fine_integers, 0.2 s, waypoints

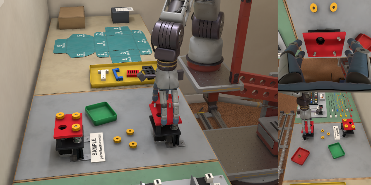R 612 496 917, 0 -1 -100, 0 -100 1, 122, tips 19 -68 147, 18 70 147, -18 69 147, -18 -69 147. Camera 839 1392 1502, -14 -86 -50, -99 16 0
61184,49586,91673,31346,-43,-44,12200,1864,-6834,14656,1842,6966,14702,-1842,6901,14679,-1842,-6900,14676

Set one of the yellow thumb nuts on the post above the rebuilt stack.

61778,49494,93273,31335,779,-41,10510,1864,-5834,14656,1842,5966,14702,-1842,5901,14679,-1842,-5900,14676
